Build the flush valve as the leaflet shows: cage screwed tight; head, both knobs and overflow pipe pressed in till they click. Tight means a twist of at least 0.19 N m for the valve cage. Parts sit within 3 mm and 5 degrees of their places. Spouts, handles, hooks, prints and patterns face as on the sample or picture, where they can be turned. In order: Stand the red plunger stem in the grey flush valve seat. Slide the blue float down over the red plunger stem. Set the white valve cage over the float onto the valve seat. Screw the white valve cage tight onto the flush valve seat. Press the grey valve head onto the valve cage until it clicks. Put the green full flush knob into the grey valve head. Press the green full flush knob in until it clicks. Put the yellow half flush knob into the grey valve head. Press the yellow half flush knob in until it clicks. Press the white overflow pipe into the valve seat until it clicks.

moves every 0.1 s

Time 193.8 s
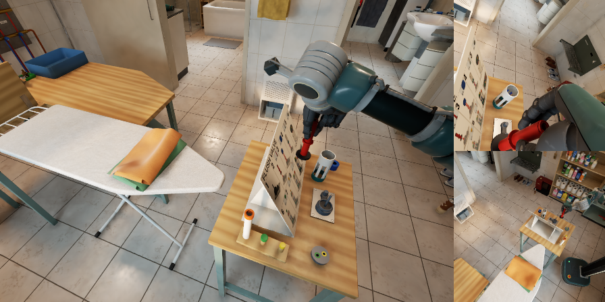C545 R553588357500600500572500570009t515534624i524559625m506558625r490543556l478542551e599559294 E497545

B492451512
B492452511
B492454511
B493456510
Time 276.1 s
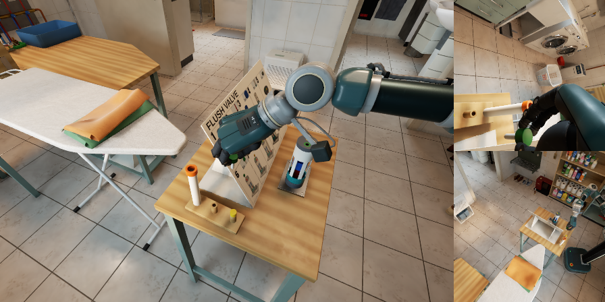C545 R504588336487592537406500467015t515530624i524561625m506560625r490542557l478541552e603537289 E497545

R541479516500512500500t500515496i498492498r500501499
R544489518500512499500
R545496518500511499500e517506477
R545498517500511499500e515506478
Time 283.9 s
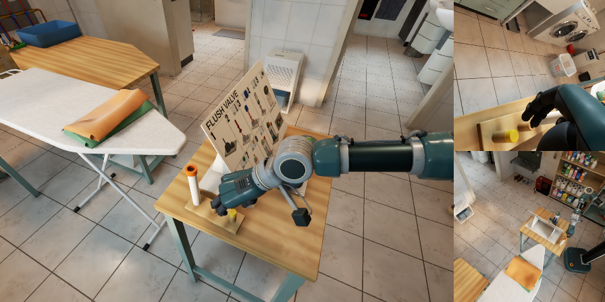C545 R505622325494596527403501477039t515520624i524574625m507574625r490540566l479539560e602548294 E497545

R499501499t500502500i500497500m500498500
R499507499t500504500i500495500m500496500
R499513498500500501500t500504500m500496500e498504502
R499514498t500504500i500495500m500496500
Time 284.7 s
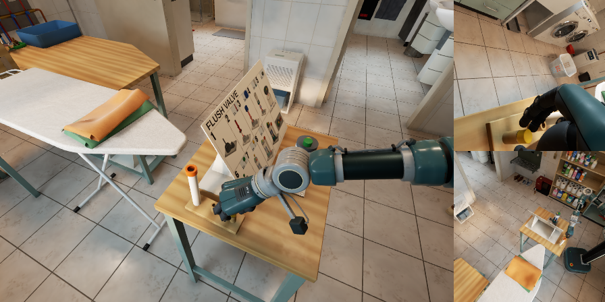C545 R505629324493596527403500477022t515528624i524563625m507565625r490540566l479539560e601550295 E497545

Rt500504500i500495500m500496500
Rt500504500i500495500m500496500
R499500499t500504500i500495500m500496500
Rt500504500i500495500m500496500
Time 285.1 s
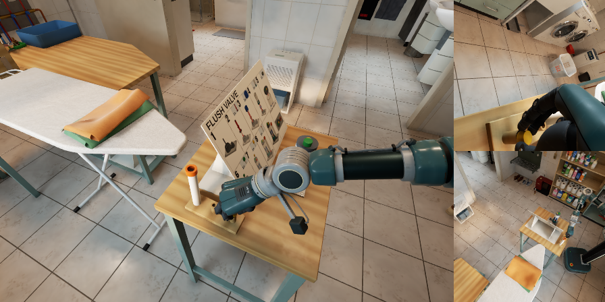C545 R505629324493596527403500477013t515531624i524557626m507561625r490540566l479539560e601550295 E497545

Rt500499500i500494500m500495500
Rt500508498i499496499m499497499r500500499l500500499
Rt502517494i498494497m499494497r500500497l501500498
Rt503525490i498492495m499492495l501500497
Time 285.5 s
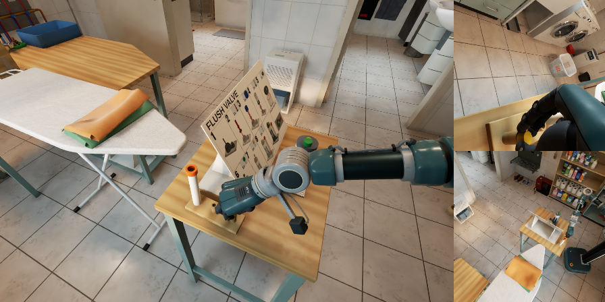C545 R505629324493596527403500477010t515533624i524556626m506559625r490540564l479539558e601550295 E497545

R499496499t503523491i498491495r500500497
R499487499i498489496m500489495r500500497l501501497
R499475499t502520493r500500497
R500462499500502499500r500500497l500500498
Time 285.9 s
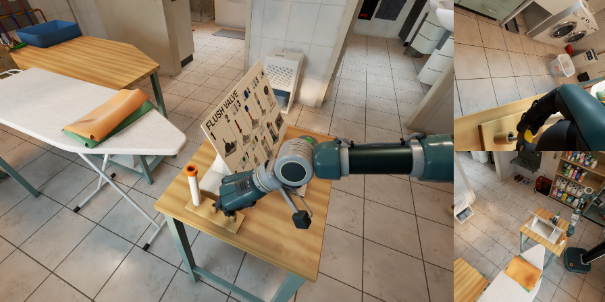C545 R505624325493596527403500477008t516535623i524555625m507560625r490540561l479540555e602549293 E497545

R503453502500505499500m499488495r500500497l500500498e507479488
R511453508500509500500e510481483
R518455513500511500500e514486479
R522455515500511500500r500501498l500501498e513489479
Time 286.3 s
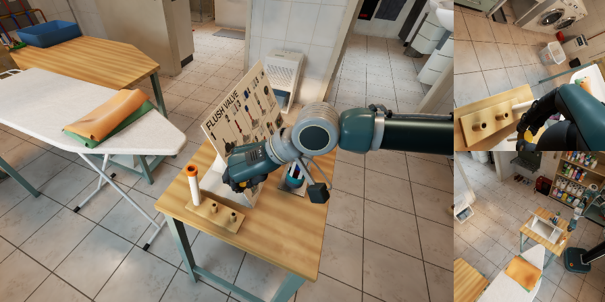C545 R511601329497596528400500490008t515534624i524555625m506560625r490540558l479540553e607541287 E497545

R522456516500510499500e511489481
R522456517500511499500e509491483
R524458519500511500500r499501499l500501499e508493484
R529463521500512500500e508495485
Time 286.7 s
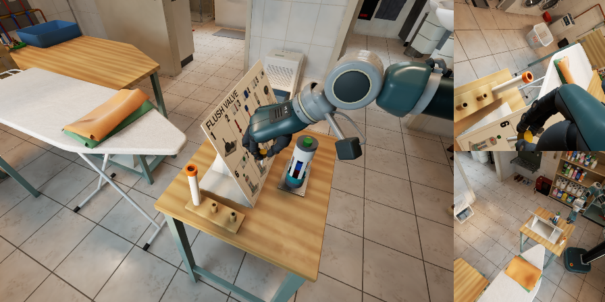C545 R521584336501596528400499504008t515534624i524555625m506560625r490541557l479541551e611536279 E497545

R533470524500512499500e507497487
R537477527500512499500r500502499e506499489
R539485528500511499500
R540492529501511500500
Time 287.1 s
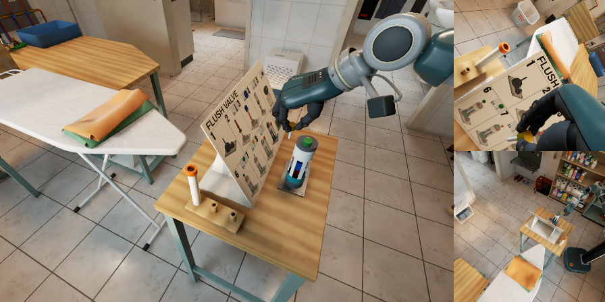C545 R539574349506596527403500524008t515534624i524555625m506560625r490543556l478541551e613536274 E497545

R541498530501511500500
R541501530500511499500
R534507524500510499500e501502499
R518521513501509499500
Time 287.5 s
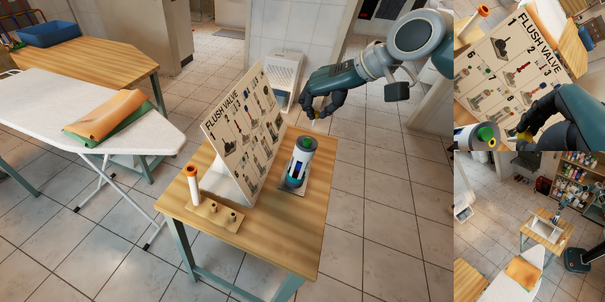C545 R555576361510596525408500539008t515534624i524555625m506560625r490543556l478541551e614538273 E497545

R505527504501507500500
R499522499500504500500
R498513499500503500500
hold
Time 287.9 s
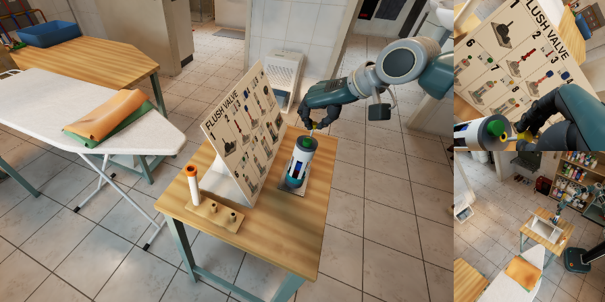C545 R556585362512596524410500545008t515534624i524555625m506560625r490543556l478541551e615540273 E497545

R499501498
R499499498
hold
R498500499
R497502499500500501500
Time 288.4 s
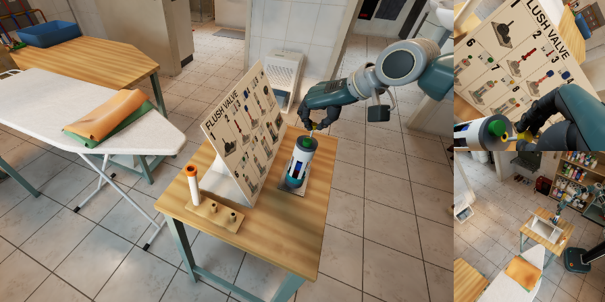C545 R556585361512596524410500545008t515534624i524555625m506560625r490543556l478541551e615541273 E497545

R496504498500500502500
R497505498
R499505498
R499505499
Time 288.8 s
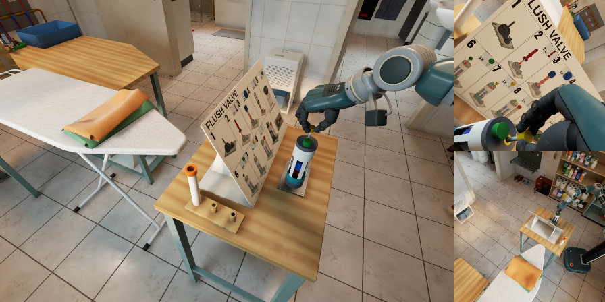C545 R555587361510596524411498545008t515534624i524555625m506560625r490543556l478541551e616542272 E497545

R499504499
Rm499488494
hold
hold
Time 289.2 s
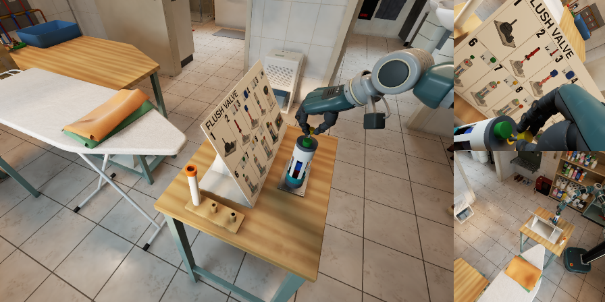C545 R555589361510596524411498545008t515535624i524554625m506560625r490543556l478541551e616542272 E497545

R499504499
R499510499
R499512499
R499511499
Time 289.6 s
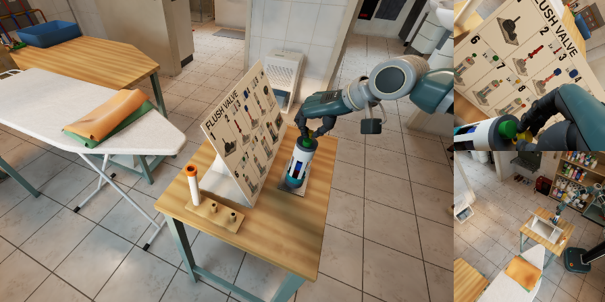C545 R555592361510596525411498545008t515534624i524554625m506560625r490543556l478541551e616543273 E497545

R499508498
hold
hold
Rt501511497i499496498m500494497
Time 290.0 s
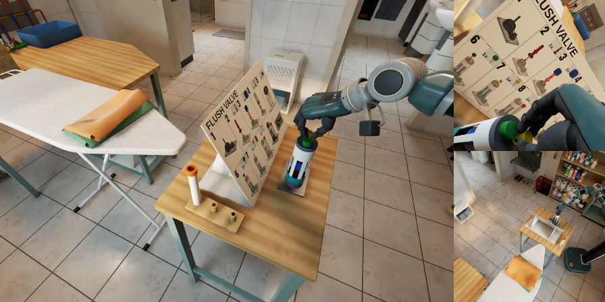C545 R555592362510596525411497545008t515534624i524553625m506559625r490543556l478541551e616543273 E497545

R500505498t500501500i500499500m500499500
Rt500499500i500501500m500501500
R499504498t500499499i500502500m500502500
Rt501499499i500503500m500503499
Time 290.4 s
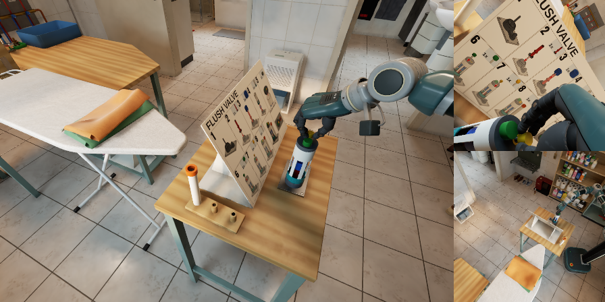C545 R555592362510596525411498545012t514531624i524554624m506561625r490543556l478541551e616543273 E497545

Rt501499500i500505501m500503500
R500503498t501493500i502516501m500508500r500499504l500500502
Rt500492500i501519501l500499503
R499499498t500495500i500516500r500498507l501498506
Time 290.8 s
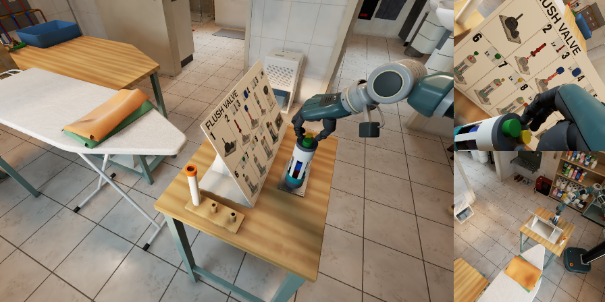C545 R555593361510596524411498545030t515524624i525570625m506568625r490542559l478541553e616544272 E497545

R498491498i499504500l500499504
R497484500i499498500r500500504e498492501
R492485504m501500500r500500502l500500502
R487491507r500500502
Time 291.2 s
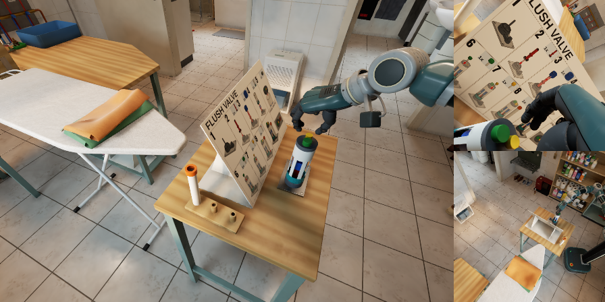C545 R553588363510596525411498545031t515524624i523570625m506569625r490541564l478540557e615541274 E497545

R487501507
R490508505r500500502l501500501
R495511501l501500501
R498511499
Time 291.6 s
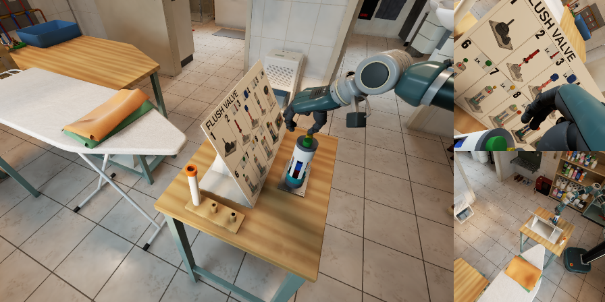C545 R550591365510596524411498545031t515524624i523570625m507569625r490541566l479540559e613540277 E497545

R500513498l500500501
R500517499i500499501
Rt503500501r500499500
R501516501
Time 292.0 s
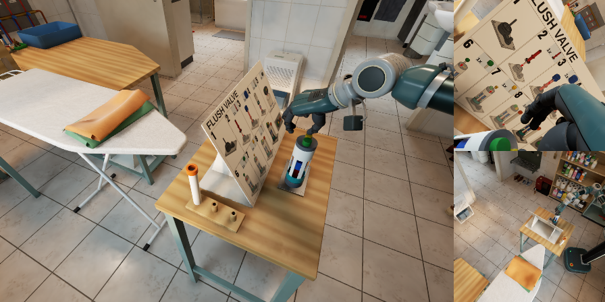C545 R550592366511596525411498545031t511524623i523570626m507569625r490541566l479539559e613541279 E497545

Rt506501502
hold
R502514502t507497502i500504500m500504501
R502506502t508489501i500510499m500510500
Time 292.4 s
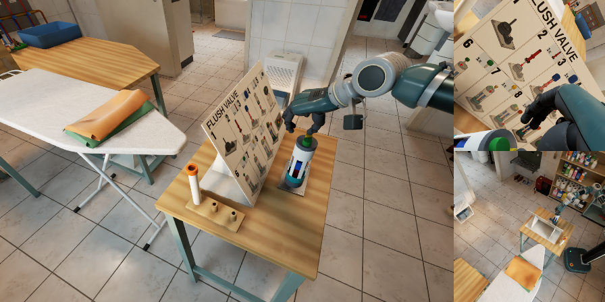C545 R550591366511596525411499545031t512524624i523570626m507570625r490540566l479539559e613541279 E497545

R501495500499498502500t508487501
R497481494500494501500t507485501i500506500m500506500
R491470485502491500500t503490500e503492492
R480479470502488500500t497500499
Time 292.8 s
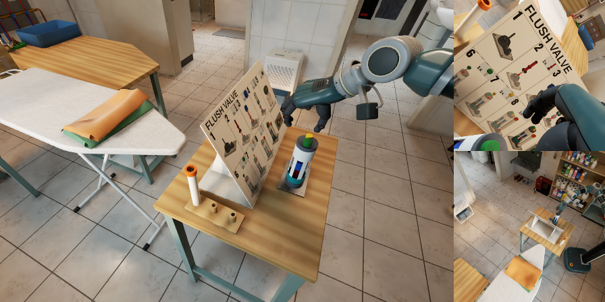C545 R548583361509596527407498536055t520510625i523579626m507579625r490540566l479539559e613539276 E497545

R470496461502486500500t495503499
R464505463502486499500t496504500
R459504469502486499500t498502500
R454502474502486499500e491493513
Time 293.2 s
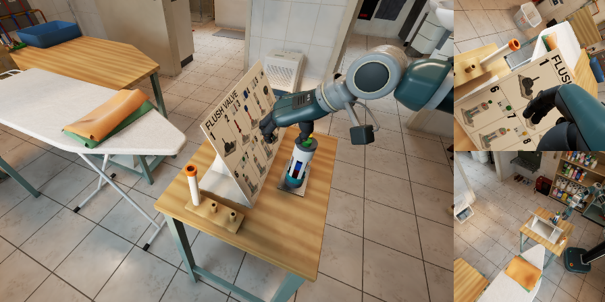C545 R531584346504595531401499515051t515514625i523579626m507579625r490540566l479539559e613539275 E497545

R451501478502486499500e486490519
R449501480502486500500e483489522
R449501481502485500500
R450501482502485500500
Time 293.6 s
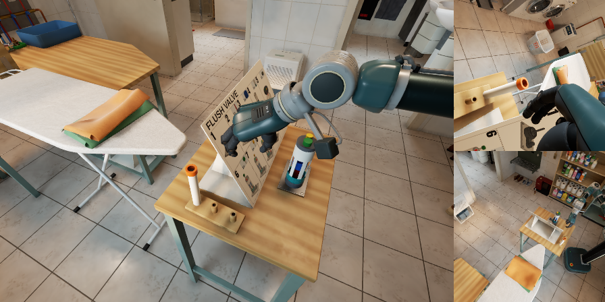C545 R510585338498594534400500494050t515514625i523579626m507579625r490540566l479539559e606534285 E497545

R450502485502485500500
R450505492502485501500e469495530
R450508499502486501500
R454512505502487500500
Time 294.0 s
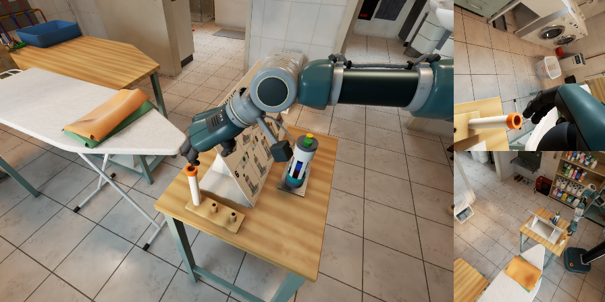C545 R491587336491593536403500475050t515514625i523579626m507579625r490540566l479539559e592532298 E497545

R460515508502487501500
R474518506502490501500
R488518502501494501500e489512510
R497510500501497501500
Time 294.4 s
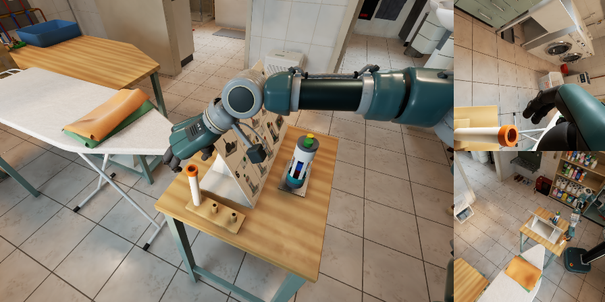C545 R479595339485592536408500460050t515514625i523579626m507579625r490540566l479539559e582537306 E497545

R499503499
hold
hold
R498508499t500505500i500495500m500495500
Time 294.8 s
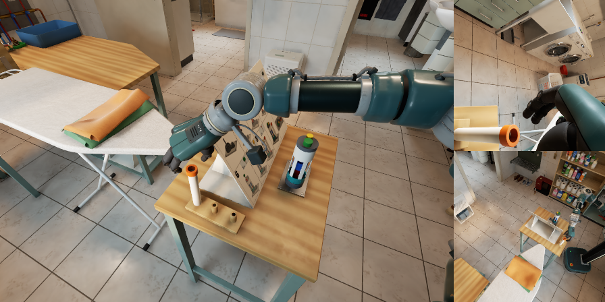C545 R479595339484592536408500460050t515514625i523579626m507579625r490540566l479539559e582538307 E497545

R498515498
R499517498499500500500t500505500i500495500m500495500
R499515498t500504500i500494500m500495500
R499509499t500504500i500494500m500495500
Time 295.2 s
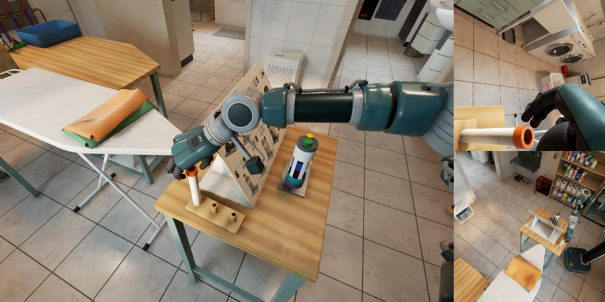C545 R479602338484592535408500460037t515520625i523572626m507572625r490540566l479539559e582541308 E497545

R499503499t500504500i500494500m500495500
Rt500505500i500494500m500495500
Rt500505500i500494500m500495500
Rt500505500i500494500m500495500
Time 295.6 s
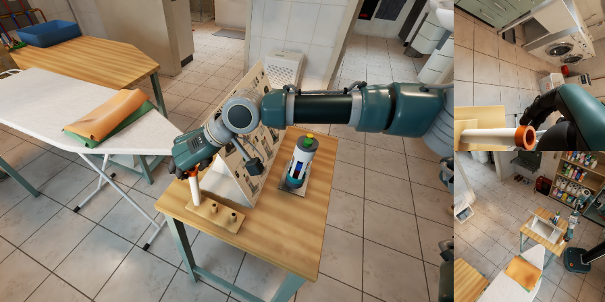C545 R479603339484592535408500460026t515525625i524565626m507566625r490540566l479539559e582542308 E497545

Rt500501500i500498500m500495500
Rt500502499i500498499m500499499
Rt501511497i499495498m500497498r500500499l500500499
Rt501520495i499491497m499494497r500500497l500500497
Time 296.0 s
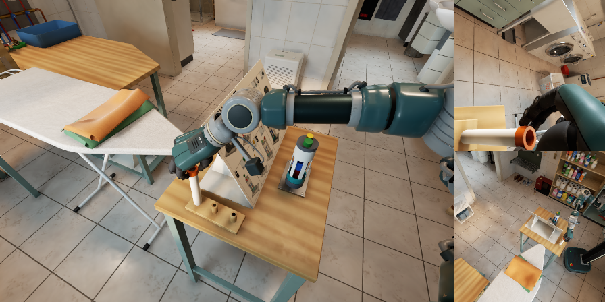C545 R479603339484592535408500460024t515525624i524564625m507565625r490540566l479539559e582542308 E497545

Rt502524493i498488496m499490496l501500497
R499498498r500500497
R499490498t502521493r500500497l501501498
R499479499r500500497l500500498e501489497
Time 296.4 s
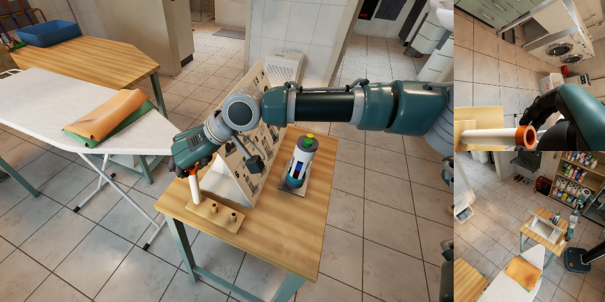C545 R479600338484592535408500460022t515527624i523564625m506564625r490540562l479540556e582541308 E497545

R499466499500501499500r500500497l500500498
R498456500501502499500r500500497l500500498
R496451505500503500500t502518495i499489497m500492497l500501498e498479495
R494450511500504500500t502515496i499491497m500494498r500501497l500501498
